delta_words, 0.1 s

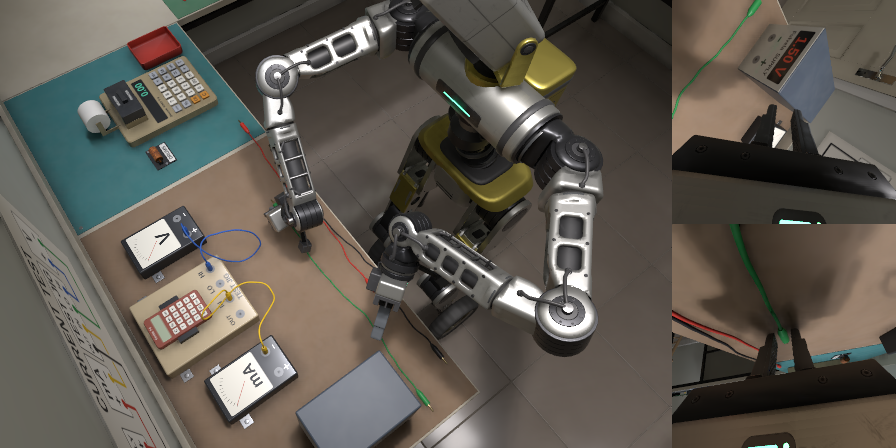R -129 1166 655, -38 77 52, -81 0 -59, 21. L 93 990 293, -23 72 -65, -24 -69 -68, 22. Base. Camera 1182, 1 89 46, 100 -1 0

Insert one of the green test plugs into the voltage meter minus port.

R left 1 down 1 tipaway 0 close 21 L right 0 B500500500
